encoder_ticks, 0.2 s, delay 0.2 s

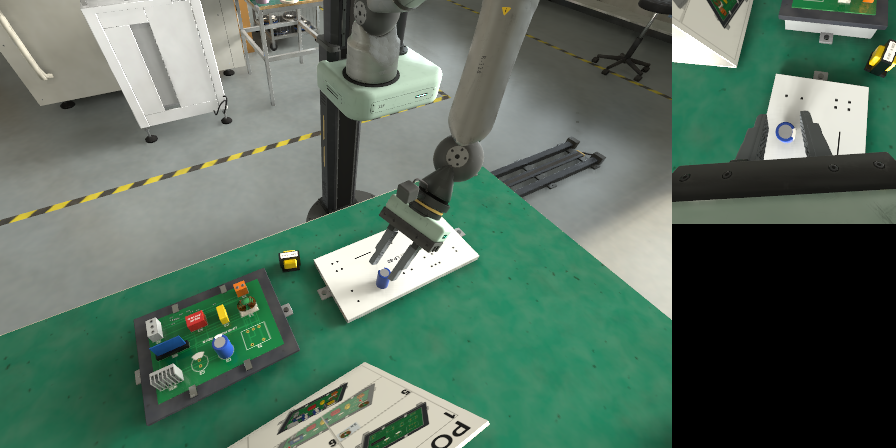R joints -7 53 -32 102 -42 16 -75, 579 -288 75, 17 -62 -77, -97 -26 -1, 35. Torso joints 540. Camera 825 -525 578, -57 31 -76, 46 89 2
1967,2646,1684,3204,1568,2230,1194,35,540

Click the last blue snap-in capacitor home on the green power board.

1949,2700,1662,3200,1564,2190,1229,35,540
